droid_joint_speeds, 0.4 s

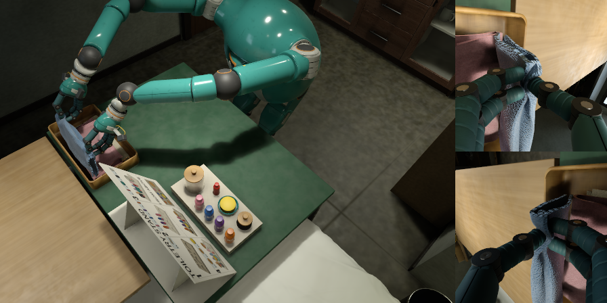R joints 125 56 -99 65 -103 45 50, 812 -227 135, 71 -1 -71, -71 1 -71, 2, tips 0 7 142, 12 25 146, -12 25 146. L joints 128 22 -100 41 -101 48 61, 808 -34 129, 71 -9 -70, 70 6 71, 2, tips 0 4 144, 12 -15 146, -12 -14 145. Torso joints 357. Base. Camera 964 719 1057, -43 -40 -81, -73 68 5

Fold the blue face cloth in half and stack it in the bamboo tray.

[0.01, 0.09, -0.02, 0.21, -0.05, 0.05, 0.12, 1.00, 0.000, 0.000, 0.000, 0.000, 0.000, 0.000, 0.000, 0.000, 0.000, 0.02, 0.11, -0.03, 0.28, -0.04, 0.05, 0.16, 1.00, 0.000, 0.000, 0.000, 0.000, 0.000, 0.000, 0.000, 0.000, 0.000, 0.000, 0.000, 0.000, 0.000]
